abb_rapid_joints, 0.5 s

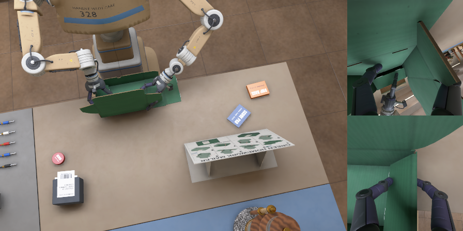R joints 74 11 -100 107 -83 -54 -84, 406 -101 46, 56 5 -83, 2 -100 -5, 46, tips 0 -35 145, 0 28 146. L joints 51 48 -90 99 -8 -1 -60, 419 108 36, 38 -76 -52, 91 22 34, 105, tips 0 61 146, 0 -61 147. Torso joints 482. Base. Camera 1040 119 1545, -32 7 -94, 20 98 1
T_ROB_R: MoveAbsJ [73.8,11.0,-99.6,107.1,-83.3,-54.4,-83.9], vmax, fine, tool0;
T_ROB_R: g_MoveTo 46.4;
T_ROB_R: Set_thumb [0.0,-35.3,145.4];
T_ROB_R: Set_index [0.0,27.7,145.9];
T_ROB_L: MoveAbsJ [50.6,47.7,-90.1,98.6,-8.0,-0.5,-60.0], vmax, fine, tool0;
T_ROB_L: g_MoveTo 105.1;
T_ROB_L: Set_thumb [0.0,61.1,145.9];
T_ROB_L: Set_index [0.0,-60.6,146.6];
Set_torso [482.0];
Set_base [0.0,0.0,0.0];

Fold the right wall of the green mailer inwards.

T_ROB_R: MoveAbsJ [77.7,7.5,-109.3,104.2,-77.9,-52.0,-81.5], vmax, fine, tool0;
T_ROB_R: g_MoveTo 26.3;
T_ROB_R: Set_thumb [0.0,-24.7,144.6];
T_ROB_R: Set_index [0.0,16.4,144.1];
T_ROB_L: MoveAbsJ [49.2,47.2,-90.8,98.4,-6.1,-2.4,-62.7], vmax, fine, tool0;
T_ROB_L: g_MoveTo 115.0;
T_ROB_L: Set_thumb [0.0,59.9,146.4];
T_ROB_L: Set_index [0.0,-72.3,144.1];
Set_torso [481.0];
